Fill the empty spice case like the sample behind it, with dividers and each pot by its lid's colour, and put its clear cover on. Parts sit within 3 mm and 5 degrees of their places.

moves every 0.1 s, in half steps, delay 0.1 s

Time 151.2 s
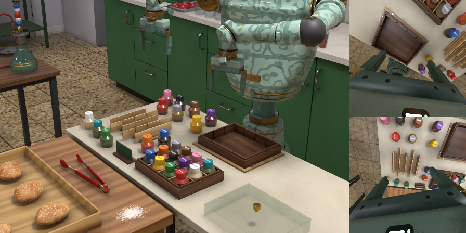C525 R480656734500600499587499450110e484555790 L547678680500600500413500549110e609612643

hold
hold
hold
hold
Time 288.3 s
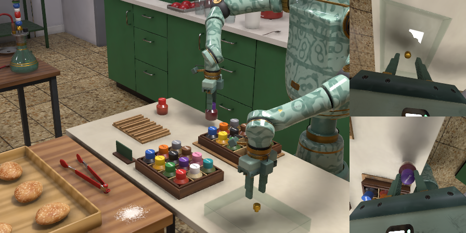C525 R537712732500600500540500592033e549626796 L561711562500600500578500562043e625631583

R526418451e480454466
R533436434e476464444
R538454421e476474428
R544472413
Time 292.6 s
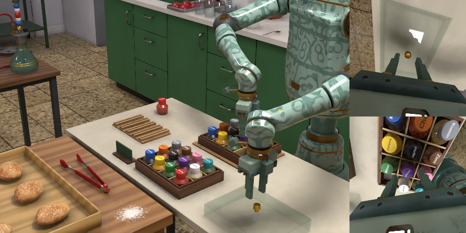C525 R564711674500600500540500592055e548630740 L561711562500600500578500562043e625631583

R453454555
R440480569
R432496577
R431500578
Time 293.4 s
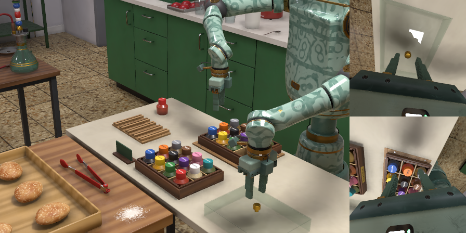C525 R540701703500600499540500592055e542621771 L561711562500600500578500562043e625631583

R432500577
R432500577e509490554
R432500577
R432498577
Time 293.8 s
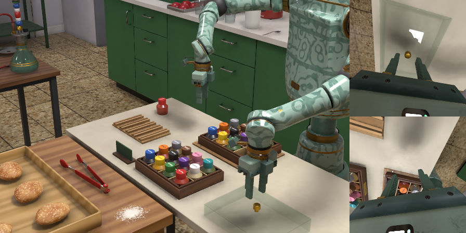C525 R524701720500600500540500592055e544620785 L561711562500600500578500562043e625631583

R432498577
R434500577
R432500577
R432500577
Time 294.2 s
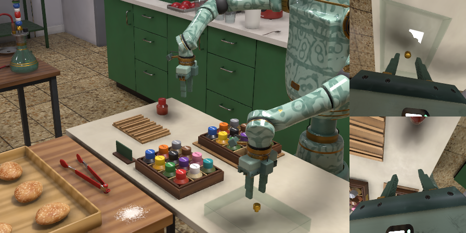C525 R509701737500600500540500592055e547620794 L561711562500600500578500562043e625631583

R434504575
R434510575
R438526567
R446546559
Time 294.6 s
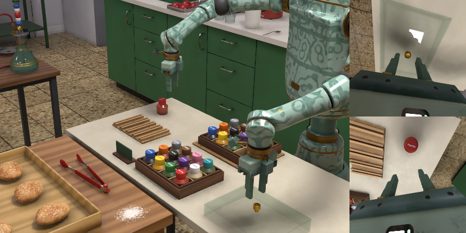C525 R494702755501600500540500592055e548623797 L561711562500600500578500562043e625631583

R464554541
R483548519
R495532504
R499514498
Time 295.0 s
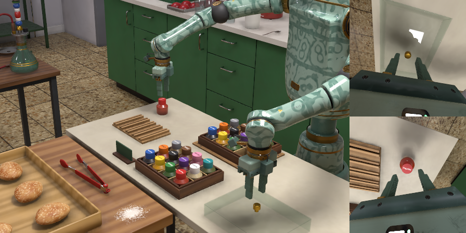C525 R486712764501600500540500592055e548630791 L561711562500600500578500562043e625631583

hold
hold
hold
R497512503
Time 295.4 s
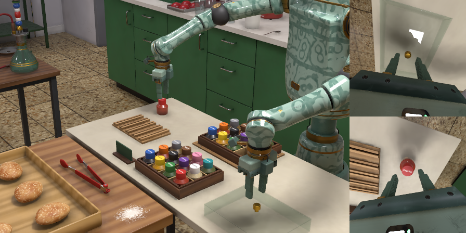C525 R486714764500600500540500592055e548631790 L561711562500600500578500562043e625631583

R495528504
R496534501
R498530501
R500520500
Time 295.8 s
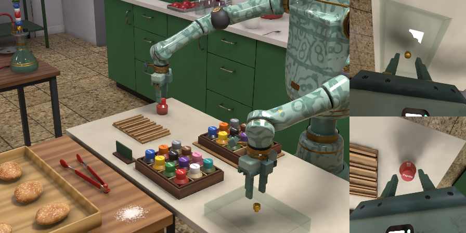C525 R485720765500600500540500592055e548635786 L561711562500600500578500562043e625631583

R500510500
hold
hold
R501498502500500500460
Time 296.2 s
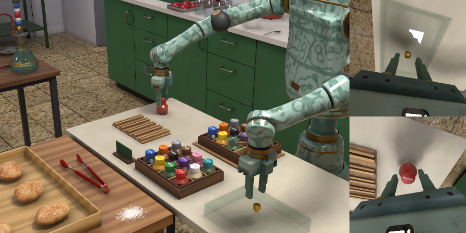C525 R485723765500600500540500592055e548637783 L561711562500600500578500562043e625631583

R501498502500500500460
R502500499500500500460
R502500499500500500490e497494497
R502496499500500500490
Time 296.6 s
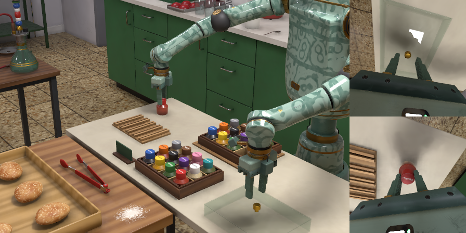C525 R485722765500600500540500592033e548637783 L561711562500600500578500562043e625631583

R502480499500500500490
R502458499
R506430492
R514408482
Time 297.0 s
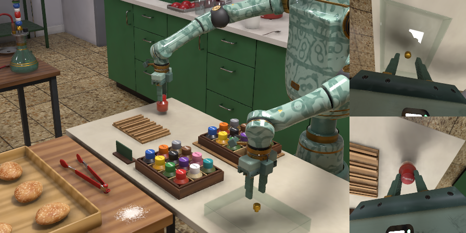C525 R485716764500600500540500592033e547633786 L561711562500600500578500562043e625631583

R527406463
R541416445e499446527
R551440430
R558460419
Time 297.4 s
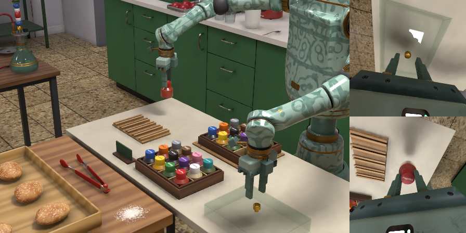C525 R492697755499600500540500592034e548621795 L561711562500600500578500562043e625631583

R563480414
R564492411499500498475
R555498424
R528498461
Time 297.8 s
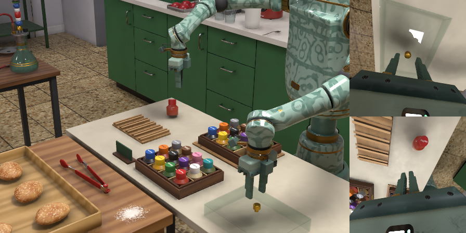C525 R505694736500600500540500592000e546618793 L561711562500600500578500562043e625631583

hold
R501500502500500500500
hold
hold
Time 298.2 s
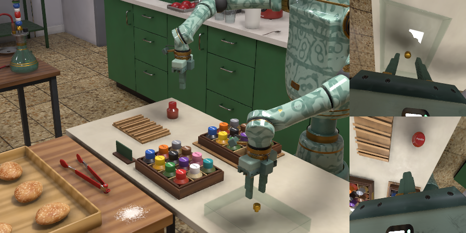C525 R507694733500600500540500592000e545618791 L561711562500600500578500562043e625631583

R496508514500500500540
R486522531500500500540
R475538553500500500540
R467550567500500500515
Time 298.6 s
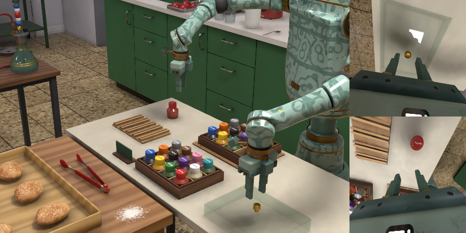C525 R505697737500600500540500592049e546619792 L561711562500600500578500562043e625631583

R466558572
R469560567
R480552545
R489540522
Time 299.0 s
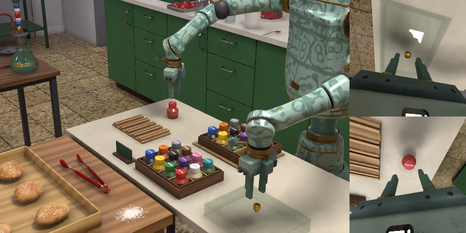C525 R498710753500600500540500592054e548626795 L561711562500600500578500562043e625631583

R497522505
hold
hold
R501498502
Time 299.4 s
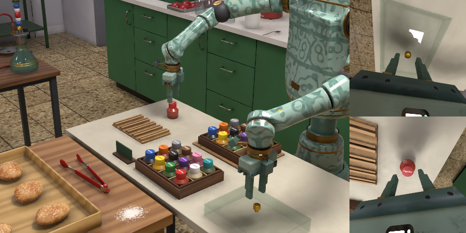C525 R497714754500600500540500592054e549629794 L561711562500600500578500562043e625631583

hold
hold
R498514501
R496528501
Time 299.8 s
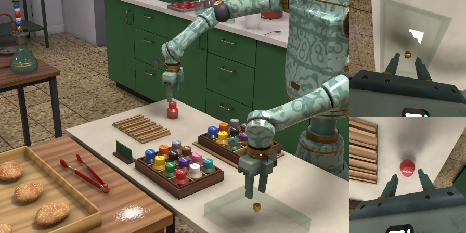C525 R497715754500600500540500592054e549629794 L561711562500600500578500562043e625631583

R498532501
R500530500
R500520500
R500508500
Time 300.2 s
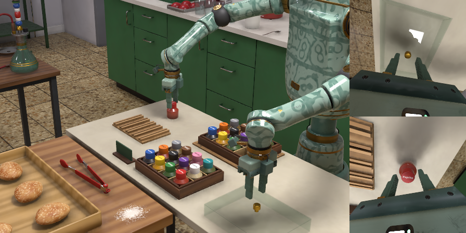C525 R496722754500600500540500592054e549633791 L561711562500600500578500562043e625631583

R502502499
R502500499
hold
R500500500500500500460
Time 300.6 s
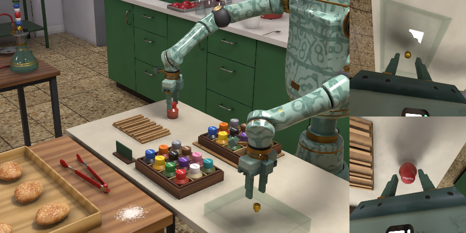C525 R496722754500600500540500592054e549634791 L561711562500600500578500562043e625631583

R500500500500500500460
R500498500500500500460
R500498500500500500490
R500496500500500500490
R502480499500500500490e498482507
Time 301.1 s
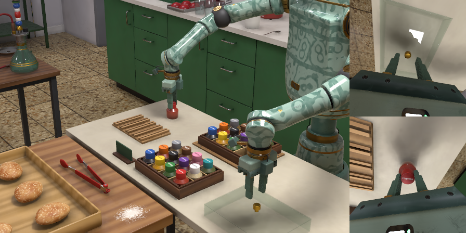C525 R496722754500600501540500592033e549634791 L561711562500600500578500562043e625631583

R504458499
R508432492
R514410484
R524408466
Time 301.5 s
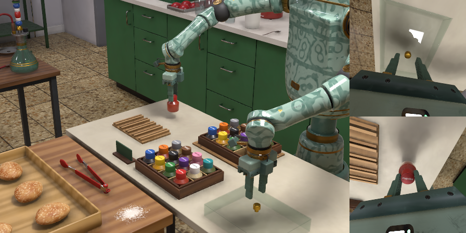C525 R497711753500600500540500592033e549628794 L561711562500600500578500562043e625631583

R535416447
R547438431
R556458418e487472477
R559478413e483480463
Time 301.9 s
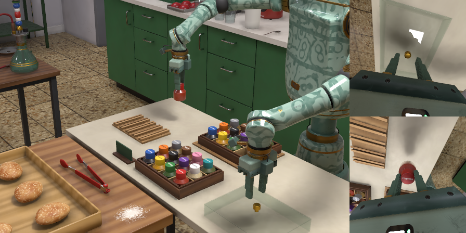C525 R506695740500600500540500592033e548620796 L561711562500600500578500562043e625631583

R560490412
R562496410
R562498410
R560498412
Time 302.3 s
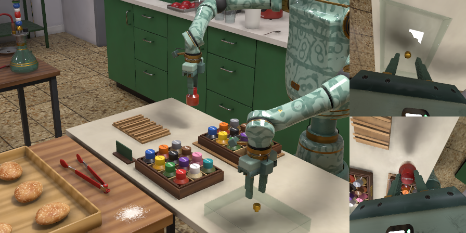C525 R519693720500600501540499592033e544617786 L561711562500600500578500562043e625631583

R560498412
R560498412
R560500412
R560498412e500496419
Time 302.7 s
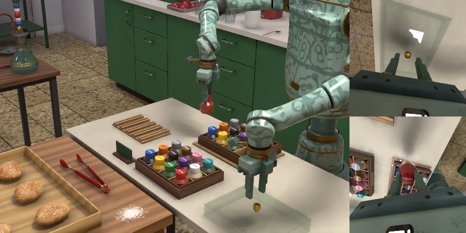C525 R532693700500600501540499592033e541618771 L561711562500600500578500562043e625631583

R560498412498500501500e506496417
R560498410e511500414
R559498413
R559498413
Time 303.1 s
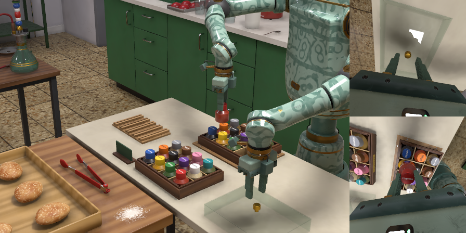C525 R545694680500600501540499592033e542617752 L561711562500600500578500562043e625631583

R560498410
R560500412
R558508417
R541542441
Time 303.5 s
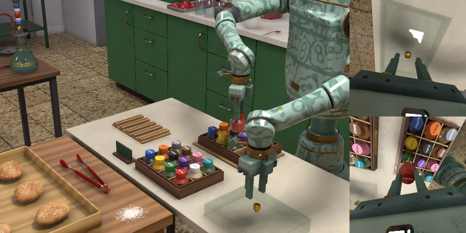C525 R558694660500600501540499592033e549619732 L561711562500600500578500562043e625631583

R524574466
R511572487
R502550499
R499524502
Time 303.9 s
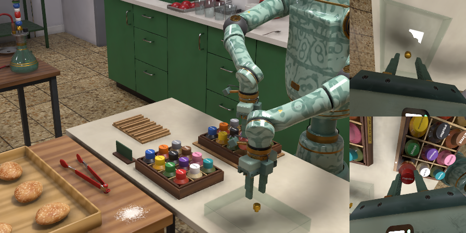C525 R563708653500600500540499591033e557629722 L561711562500600500578500562043e625631583

R499506502
hold
hold
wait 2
R501504502 L507516496
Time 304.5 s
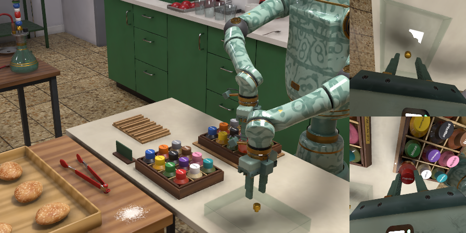C525 R563710653500600500540500592033e558631722 L561711562500600500578500562043e625631583

R501508502 L510534493
R501512502 L509550495
R501516502 L504556499
R501522502 L501538502
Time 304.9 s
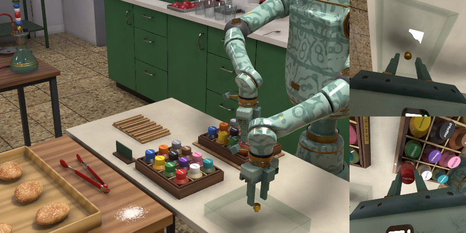C525 R563711654500600500540500591033e558632722 L562718561500600500578500562043e624634584

R500526500 L501516502
R502530499
R502532501 L500500500500500500460
R500524500 L500498500500500500460
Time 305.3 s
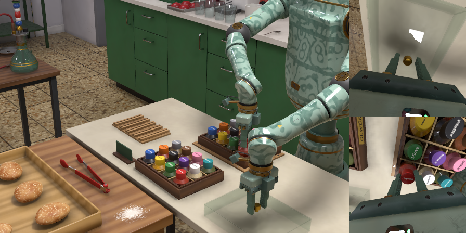C525 R563718654500600500540500591033e560636721 L562724561500600500578500562043e622638587

R500512500e505502496 L501498502500500500462
hold
hold
R501500502
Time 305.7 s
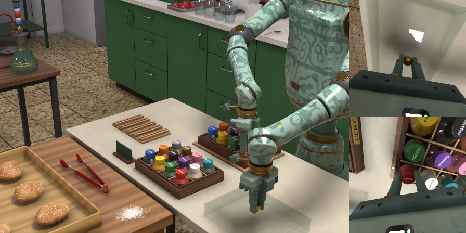C525 R563721654500600500540500592033e562638720 L562724561500600500578500562021e622638587

hold
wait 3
R501500502500500500510
hold
hold
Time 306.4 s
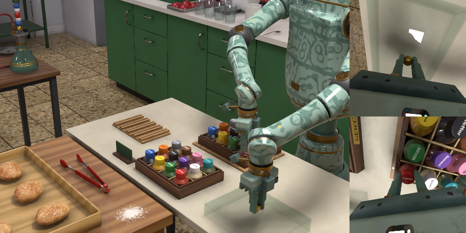C525 R563721654500600500540500592038e561638720 L562724561500600500578500562021e622638587

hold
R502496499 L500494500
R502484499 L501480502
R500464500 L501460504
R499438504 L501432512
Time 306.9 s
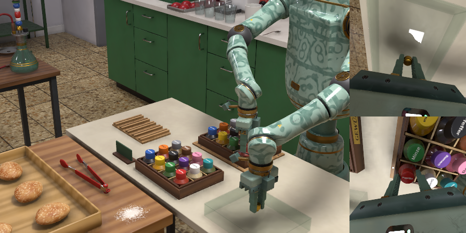C525 R563720654500600500540500591043e561637721 L562722561500600500578500562021e622637586

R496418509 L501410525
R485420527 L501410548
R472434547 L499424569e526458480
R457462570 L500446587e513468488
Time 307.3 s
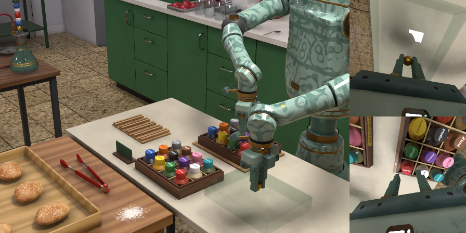C525 R561704656500600500540500592043e554627725 L562706567500600500578500563021e629628580

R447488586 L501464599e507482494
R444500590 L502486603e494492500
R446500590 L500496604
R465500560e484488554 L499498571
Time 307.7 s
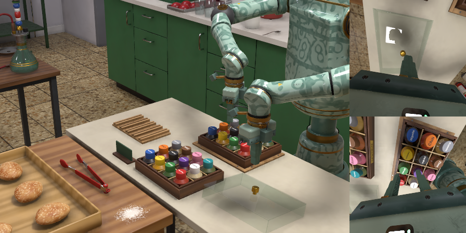C525 R550699674500600499540501592043e545622743 L562698587500600500578501563000e631623578

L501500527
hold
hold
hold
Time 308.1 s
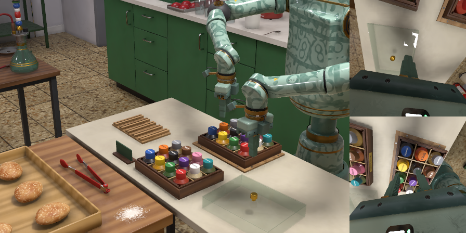C525 R546699681500600500540500592043e543621750 L562697596500600500578500563000e629623579

R499500504 L500500500500500500540
R494498514 L501506487500498500540
R483498530 L500516471500498500539
R469500550 L500530450500494500500
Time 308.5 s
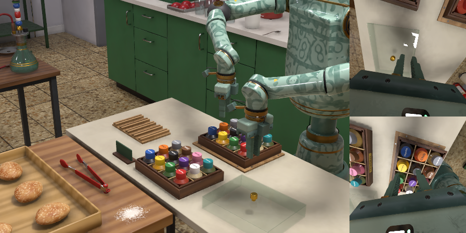C525 R545699682500600500540500592043e543621751 L562698595500600500578500563034e629623579

R456500571 L500540434498492501500
R451500583 L498550428498490501500
R449498585 L498554434500490500500
R449500583 L500546456
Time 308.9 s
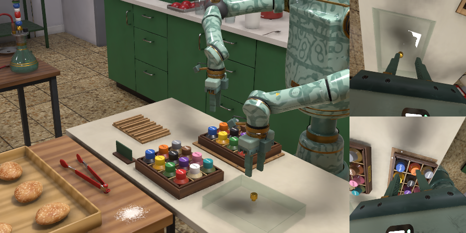C525 R536700697500600500540500592043e542620765 L562707581500600500574500567042e629628580

R449500585 L500534479
R449504585 L500518494
R449510585
R455522575
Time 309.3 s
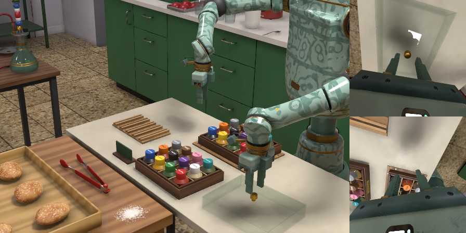C525 R525700716500600500540500592043e543620782 L562715575501600500572499569042e627632582

R460534565
R475540542
R488534518
R497518505
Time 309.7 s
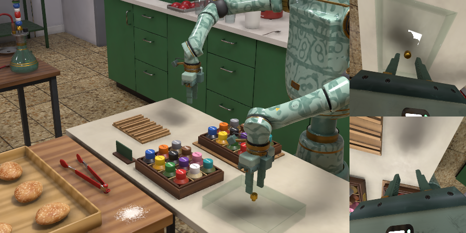C525 R516707730500600500540500592043e546624790 L562715575500600500572500569042e627632582

hold
R502500499
hold
hold
hold
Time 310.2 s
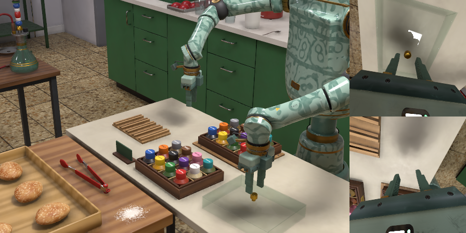C525 R516709730500600500540500592043e546625789 L562715575500600500572500569042e627632582

hold
R501498498 L502500499
hold
R500498500
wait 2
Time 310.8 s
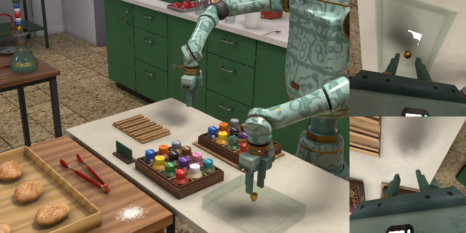C525 R516709730500600500540500592043e546625789 L562715575500600500572500569042e627632582

L501512502
L501528502
L499534502
L499532502
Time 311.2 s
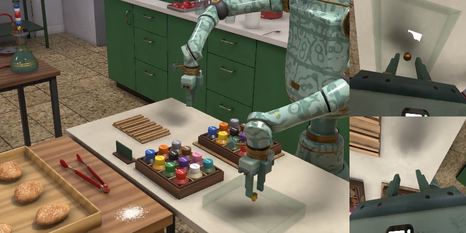C525 R516709730500600500540500592043e546625789 L562719575500600500572499569042e626633583

L502522499
L502510499
hold
hold
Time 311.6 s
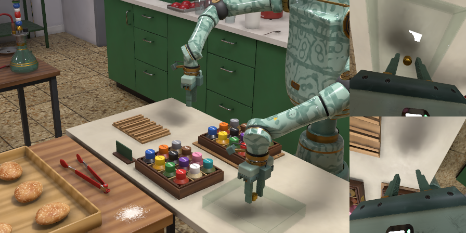C525 R516709730500600500540500592043e546625789 L562723575500600500573500569042e625636585

L500500500498500501460
L500500500498500501460
L501498502500500500460
L501498502500500500490
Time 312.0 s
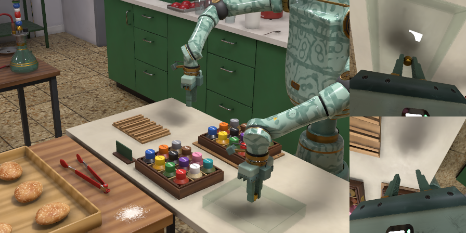C525 R516709730500600500540500592043e546625789 L562724575500600499573500569021e625636585

L500496500500500500490
L500480500500500500490
L501460502
L501434512
L501414525e519454478
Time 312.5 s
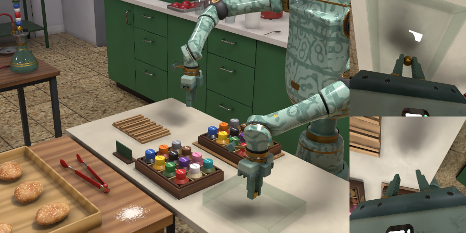C525 R516709730500600500540500592043e546625789 L562720575500600499572500569021e626634583

L500412546e515454481
L502424566502502499500e509464487
Re498494499 L502444582502504499500e500476494
L500464596500504500500e488486501
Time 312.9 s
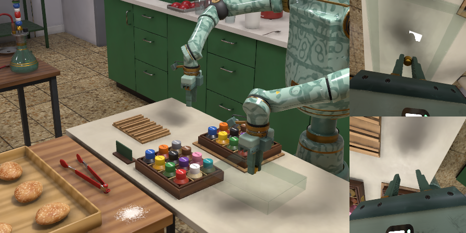C525 R516709730500600500540500592043e546625789 L562702585500600499573500569021e630625579

L500480602500504500500e477494508
L500490604502504499500e470500513
L500496604502504499500
L500498604
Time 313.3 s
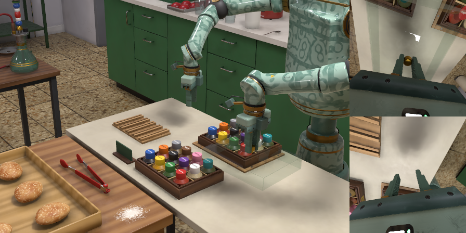C525 R516709730500600500540500592043e546624789 L562697607500600499574500567021e626623581

L500496604500504500500
L501496606
L503498605500504500500
L502498603
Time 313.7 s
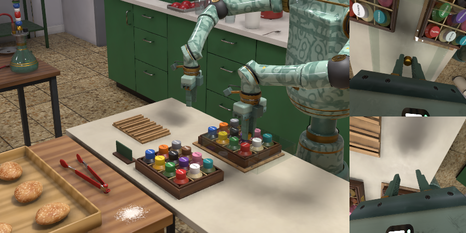C525 R516709730500600500540500592043e546625789 L562697629500600499576500565021e616625586

L500496604502504499500
L502496603
L502498601500504500500
L500498604
